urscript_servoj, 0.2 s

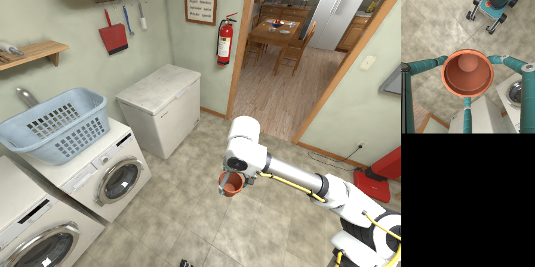R joints 134 29 -82 105 129 -105 -6, 461 -24 290, 1 -2 -100, -1 100 -2, 83, tips 0 -49 199, 41 24 199, -42 23 199. Torso joints 270. Base. Head 13 47. Camera 149 31 894, 67 15 -73, 22 -97 1
servoj([2.3319, 0.5014, -1.4322, 1.8399, 2.2545, -1.8270, -0.1125])
rq_move(134)
set_thumb([0.000, -0.049, 0.199])
set_index([0.041, 0.024, 0.199])
set_middle([-0.042, 0.023, 0.199])
set_torso([0.270])
set_base([0.000, 0.000, 0.0000])
set_head([0.2260, 0.8153])

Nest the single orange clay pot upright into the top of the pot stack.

servoj([2.3305, 0.5291, -1.4283, 1.8529, 2.2564, -1.8282, -0.1211])
rq_move(156)
set_thumb([0.000, -0.040, 0.198])
set_index([0.030, 0.016, 0.198])
set_middle([-0.031, 0.017, 0.198])
set_base([0.004, -0.041, -0.0738])
